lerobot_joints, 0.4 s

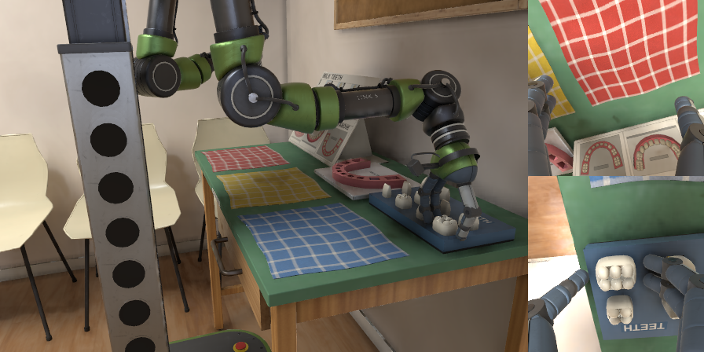R joints 6 0 92 -40 -88 -96, 461 -334 823, 0 0 -100, 2 100 0, 59, tips 0 -39 146, 12 38 146, -12 38 146. L joints 31 -24 133 -22 -75 -147, 299 399 940, 0 0 -100, 42 91 0, 126, tips 0 75 145, 12 -74 147, -12 -74 147. Torso joints 703. Base. Camera -52 -913 1147, 26 92 -30, 96 -28 -4
{"right_j1.pos": 6.5, "right_j2.pos": 0.4, "right_j3.pos": 92.1, "right_j4.pos": -39.6, "right_j5.pos": -88.4, "right_j6.pos": -95.9, "right_grip.pos": 47, "right_thumb_x.pos": 0.0, "right_thumb_y.pos": -38.8, "right_thumb_z.pos": 145.6, "right_index_x.pos": 11.5, "right_index_y.pos": 37.5, "right_index_z.pos": 146.5, "right_middle_x.pos": -11.5, "right_middle_y.pos": 37.5, "right_middle_z.pos": 146.5, "left_j1.pos": 31.1, "left_j2.pos": -23.6, "left_j3.pos": 132.8, "left_j4.pos": -21.8, "left_j5.pos": -75.4, "left_j6.pos": -147.0, "left_grip.pos": 100, "left_thumb_x.pos": 0.0, "left_thumb_y.pos": 75.2, "left_thumb_z.pos": 145.4, "left_index_x.pos": 11.5, "left_index_y.pos": -74.1, "left_index_z.pos": 146.5, "left_middle_x.pos": -11.5, "left_middle_y.pos": -74.1, "left_middle_z.pos": 146.5, "t1.pos": 702.9, "forward.pos": 0.0, "left.pos": 0.0, "turn_left.pos": 0.0}

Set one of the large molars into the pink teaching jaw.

{"right_j1.pos": 6.4, "right_j2.pos": 0.5, "right_j3.pos": 91.5, "right_j4.pos": -39.7, "right_j5.pos": -88.2, "right_j6.pos": -95.3, "right_grip.pos": 40, "right_thumb_x.pos": 0.0, "right_thumb_y.pos": -33.8, "right_thumb_z.pos": 145.5, "right_index_x.pos": 11.5, "right_index_y.pos": 32.4, "right_index_z.pos": 146.3, "right_middle_x.pos": -11.5, "right_middle_y.pos": 32.4, "right_middle_z.pos": 146.3, "left_j1.pos": 31.0, "left_j2.pos": -23.6, "left_j3.pos": 132.8, "left_j4.pos": -21.9, "left_j5.pos": -75.5, "left_j6.pos": -146.9, "left_grip.pos": 100, "left_thumb_x.pos": 0.0, "left_thumb_y.pos": 75.2, "left_thumb_z.pos": 145.4, "left_index_x.pos": 11.5, "left_index_y.pos": -74.1, "left_index_z.pos": 146.5, "left_middle_x.pos": -11.5, "left_middle_y.pos": -74.1, "left_middle_z.pos": 146.5, "t1.pos": 702.8, "forward.pos": -0.1, "left.pos": 0.0, "turn_left.pos": 0.0}
